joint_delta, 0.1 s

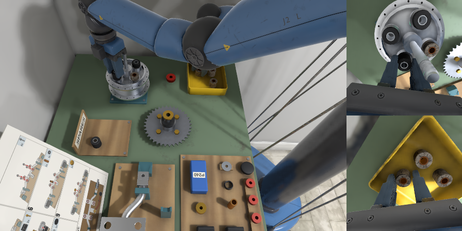R joints -14 -8 100 0 -92 -57, 373 -144 30, 0 0 -100, -95 32 0, 34. L joints -17 38 52 0 -95 90, 608 55 125, -8 3 -100, -95 29 9, 27. Torso joints 820. Base. Camera 274 512 676, 16 -54 -83, -94 -33 4

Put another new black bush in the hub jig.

R500500500500500500500 L500453585499509500489 B500500500
